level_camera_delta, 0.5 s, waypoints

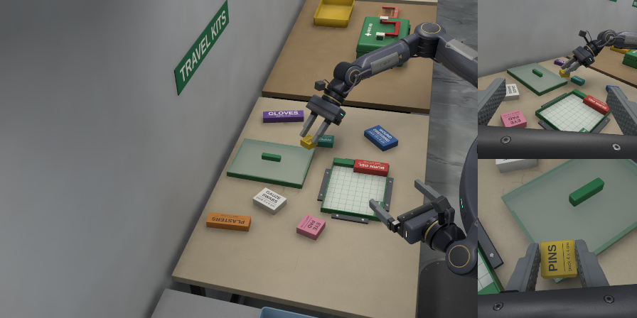R 153 1043 1367, -56 68 -48, -65 -1 76, 38. L 298 863 901, -41 7 91, 91 -6 41, 110. Base. Camera 1117, -4 63 77, 100 6 0

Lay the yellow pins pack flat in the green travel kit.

R595504410500453499498 L500500500500500500500
